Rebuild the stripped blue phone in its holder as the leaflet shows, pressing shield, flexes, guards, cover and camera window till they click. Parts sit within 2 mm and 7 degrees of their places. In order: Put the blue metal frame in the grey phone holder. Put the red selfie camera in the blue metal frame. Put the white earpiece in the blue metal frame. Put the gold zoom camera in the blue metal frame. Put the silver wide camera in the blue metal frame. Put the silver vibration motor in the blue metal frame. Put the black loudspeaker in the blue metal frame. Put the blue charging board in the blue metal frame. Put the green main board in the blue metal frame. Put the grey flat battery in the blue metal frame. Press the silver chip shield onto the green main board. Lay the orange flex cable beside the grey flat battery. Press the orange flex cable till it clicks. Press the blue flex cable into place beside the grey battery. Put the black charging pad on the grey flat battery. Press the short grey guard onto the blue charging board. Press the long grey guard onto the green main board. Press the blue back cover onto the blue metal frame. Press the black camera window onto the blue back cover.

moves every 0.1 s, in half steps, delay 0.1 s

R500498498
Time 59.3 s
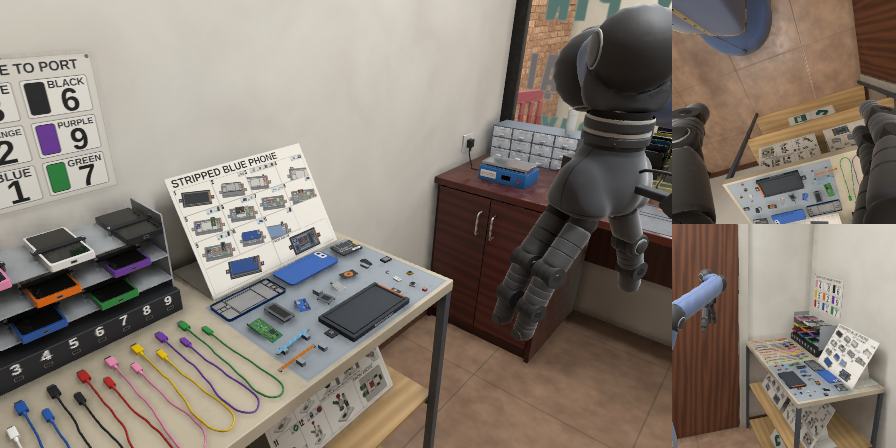C525 R568580364500600500409500459152t500408677i515590678m485590678e676542403

B501503502
B505512508
B509524515
B513535522
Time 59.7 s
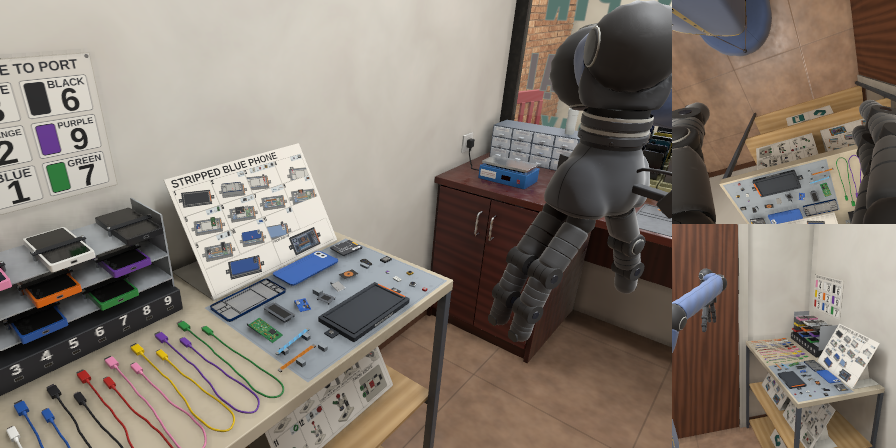C525 R563579362500600500410500457152t500408677i515590678m485590678e669542403

B516545529
B519552534
B520558537
B521561539
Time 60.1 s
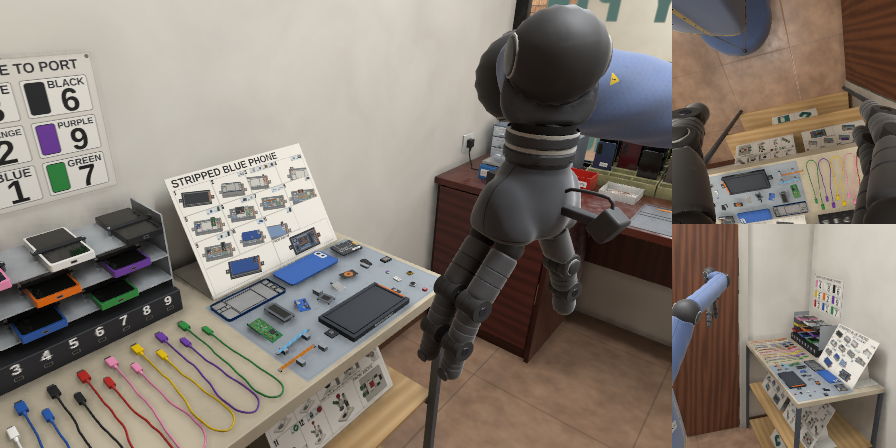C525 R538580347500600500414500448152t500408677i515590678m485590678e640542398

B522562540
B521559538
B519553534
B516546529
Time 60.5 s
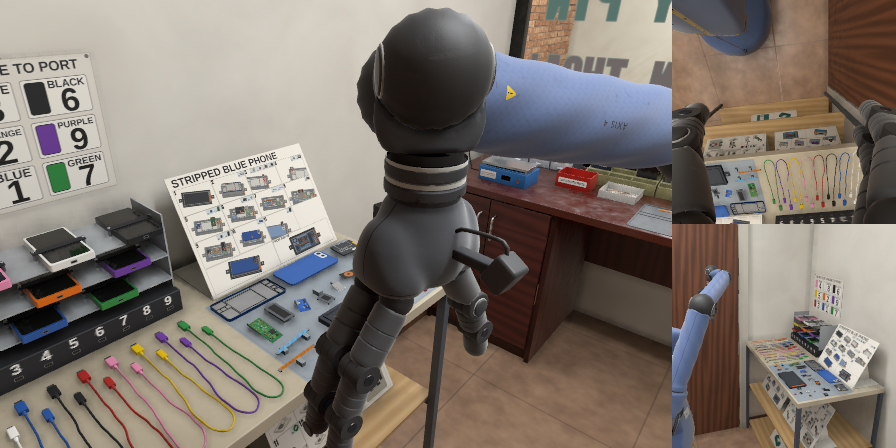C525 R511580328501600500421501439152t500408677i515590678m485590678e608542390

B513536523
B509525516
R508496502 B505513508
hold
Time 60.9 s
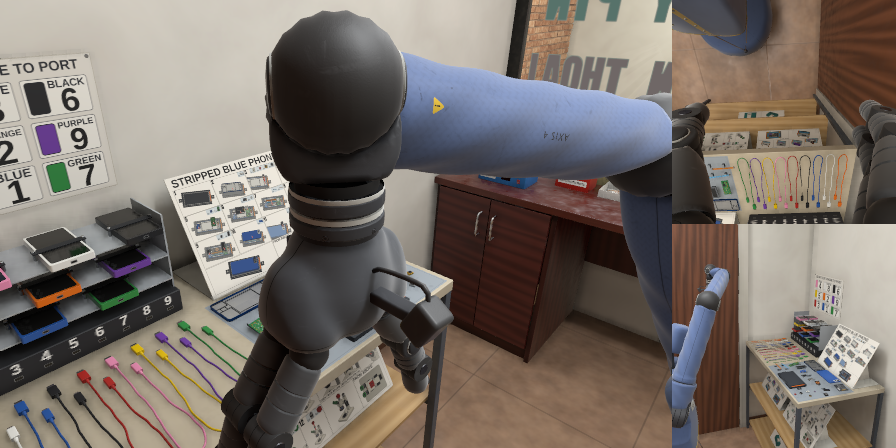C525 R500580318501600500424501435152t500408677i515590678m485590678e594541386

hold
hold
hold
R500498498
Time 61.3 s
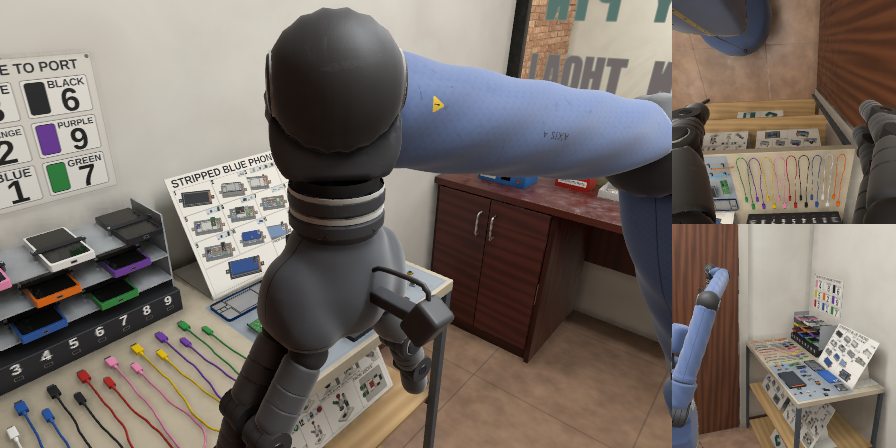C525 R500580318500600500424500435152t500408677i515590678m485590678e593542385

R502492500
R504486500e500488502
R502480498e500478500
R502474496e500472498
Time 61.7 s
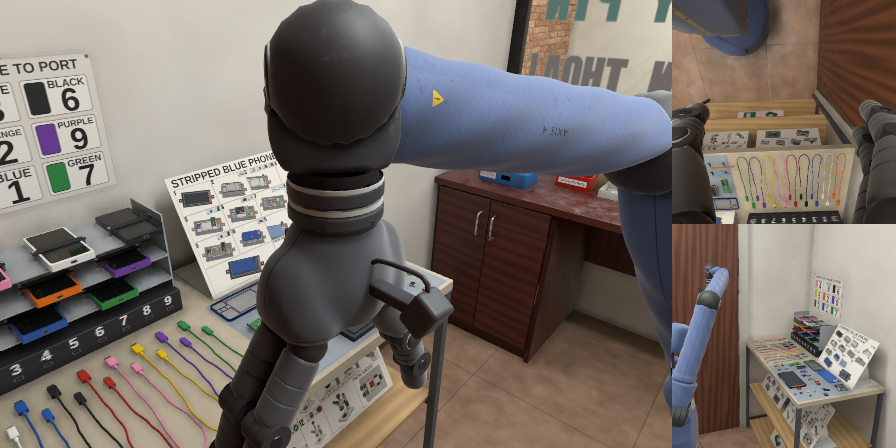C525 R501577318500600500424500435152t500408677i515590678m485590678e593539386

R502468498e498470500
R502460500e498462502
R500454498e498458502
R500450498e496458504
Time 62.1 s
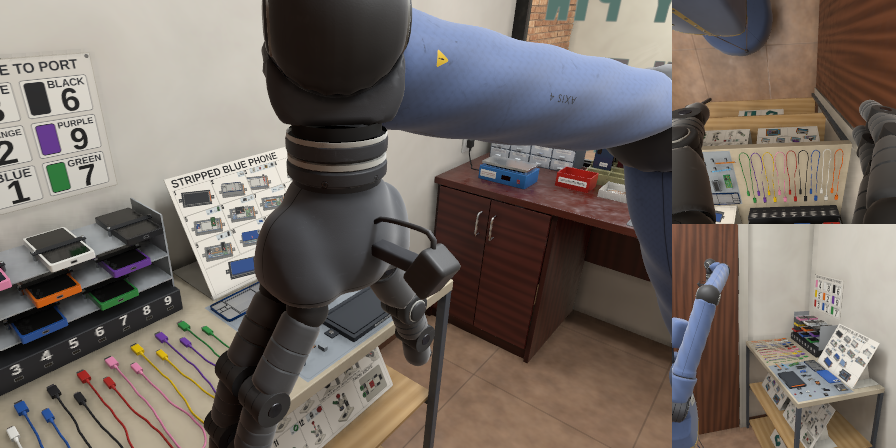C525 R501569318500600500424500435152t500408677i515590678m485590678e593531386

R502444498e496460506
R502450498e498460504
R502454498e498460502
R502456498e498458502
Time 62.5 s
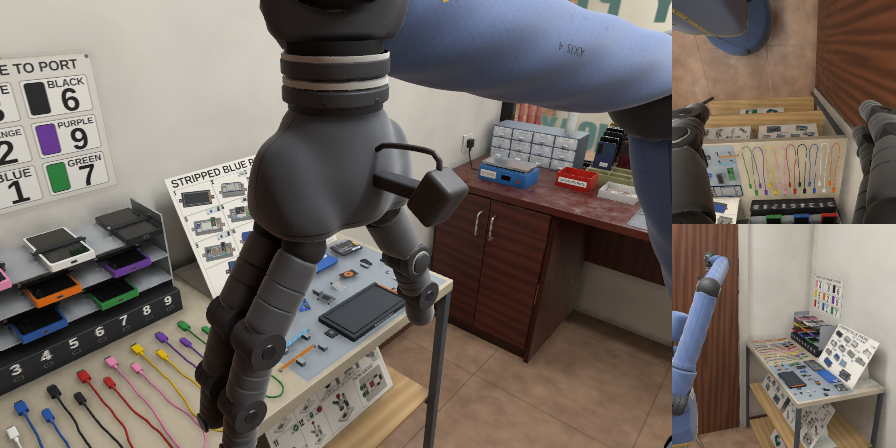C525 R501559318500600500424500435152t500408677i515590678m485590678e593523386

R502456498e498458502
R502458498e498458500
R502456498e498458500
R502454498e498458502
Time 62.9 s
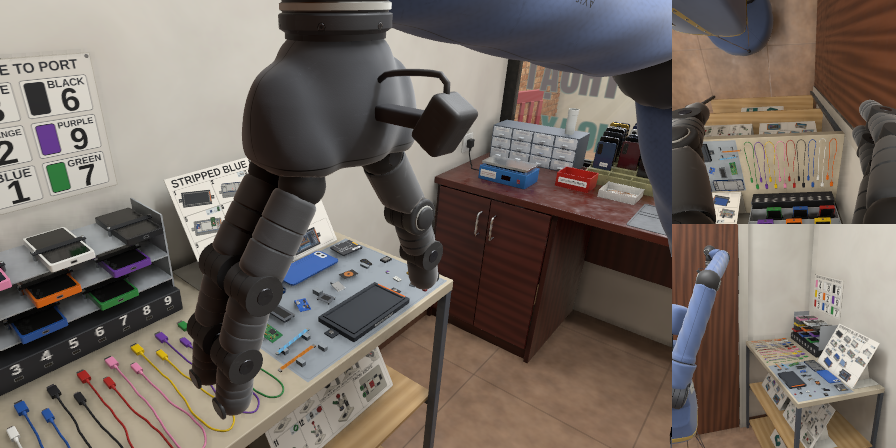C525 R501550318500600500424500435152t500408677i515590678m485590678e593513386

R502456498e498458500
R500456498e498458500
R502456498e498458500
R502458498e500458500
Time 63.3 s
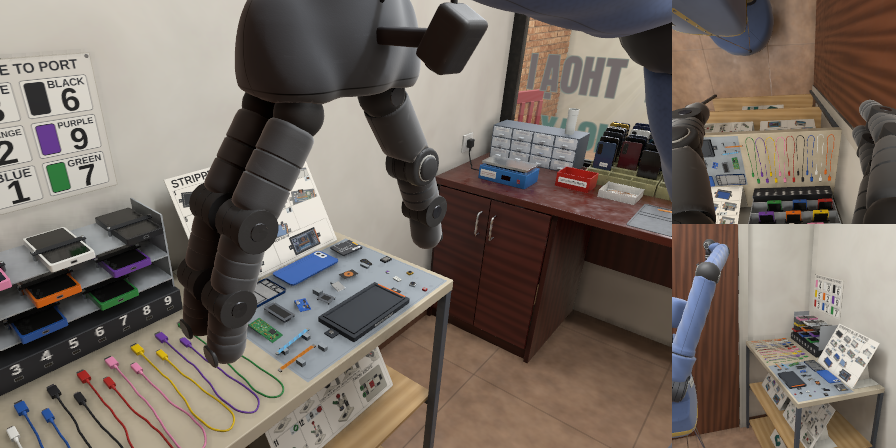C525 R501540318500600500424500435152t500408677i515590678m485590678e593504386

R502456498e498460502
R502456496e498460502
R502458498e498460502
R502458498e498460502
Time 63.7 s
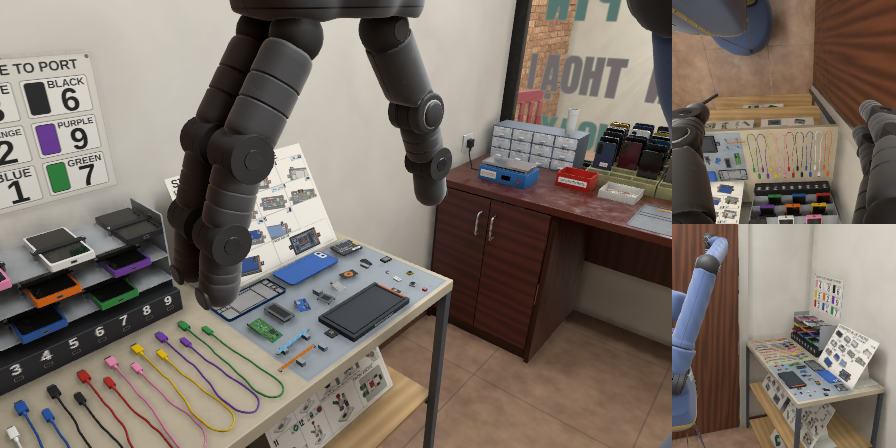C525 R501532318500600500424500435152t500408677i515590678m485590678e593495386

R502458498e498460502
R502458498e498460500
R500456498e498460502
R500456498e498460502
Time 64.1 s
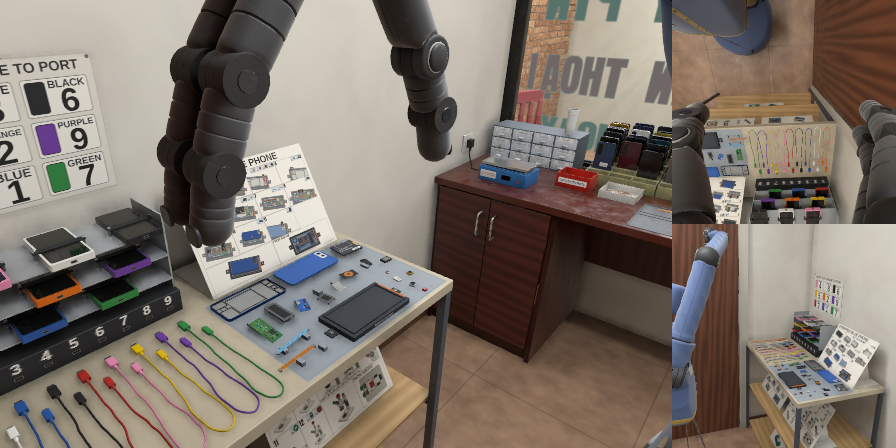C525 R501523318500600500424500435152t500408677i515590678m485590678e593487386

R502458498e498458500
R502458498e500458500
R502458498e500458500
R502458498e498460502
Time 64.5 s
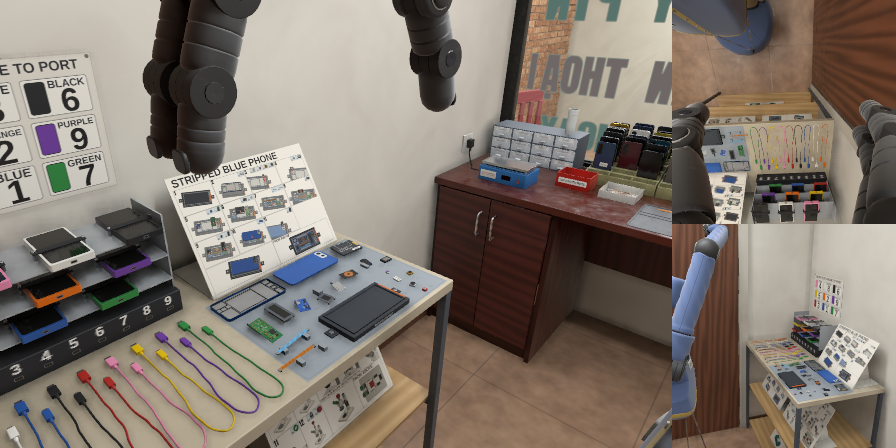C525 R501514318500600500424500435152t500408677i515590678m485590678e593477386

R502456498e498460502
R502456498e498460502
R502458498e498460502
R502456496e498460502
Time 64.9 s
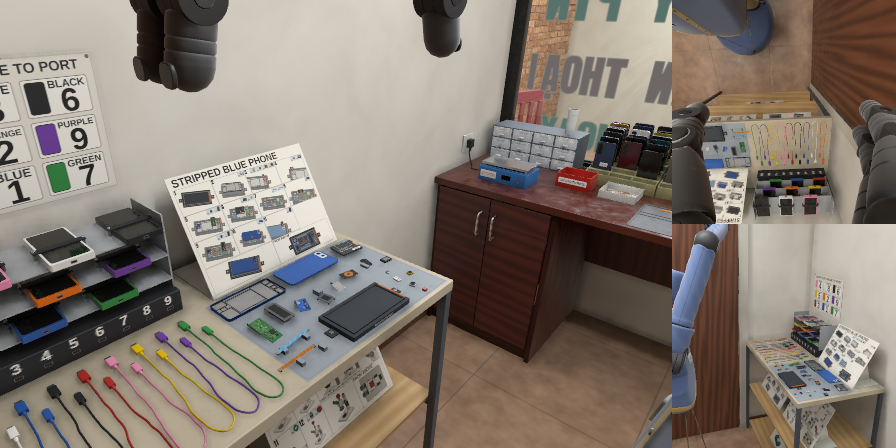C525 R501505318500600500424500435152t500408677i515590678m485590678e593469386

R502456496e498460502
R502458498e498460502
R502458498e498460502
R502458498e498460502
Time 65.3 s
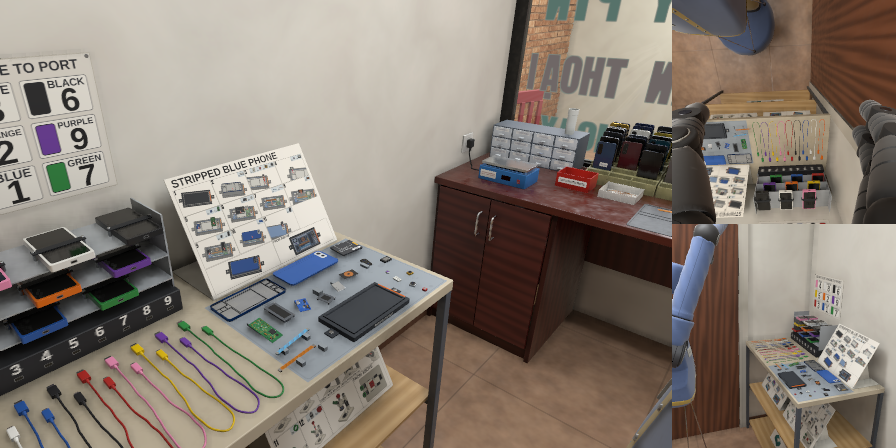C525 R501496318500600500424500435152t500408677i515590678m485590678e593460386

R502458498e498460502
R502460498e498458500
R502464498e500456498
R502470498e502460496
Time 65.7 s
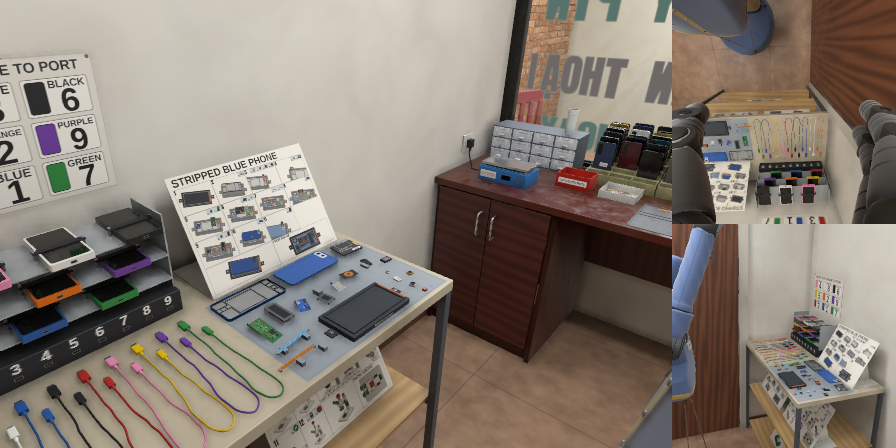C525 R501488318500600500424500435152t500408677i515590678m485590678e593451386

R502478498e500472498
R502484498e498486502
hold
hold
